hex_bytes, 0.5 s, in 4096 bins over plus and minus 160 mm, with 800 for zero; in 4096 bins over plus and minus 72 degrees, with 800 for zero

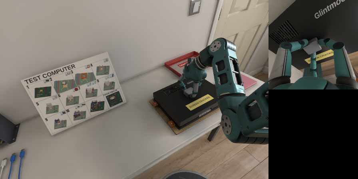R 221 473 471, -1 100 -1, 83 0 -56, 35, tips 0 -26 151, 22 12 151, -23 13 152. Base. Camera 559, -9 67 74, 99 13 0

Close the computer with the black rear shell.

8027FF8D9800800800DC8800800800800800800800800800800800800
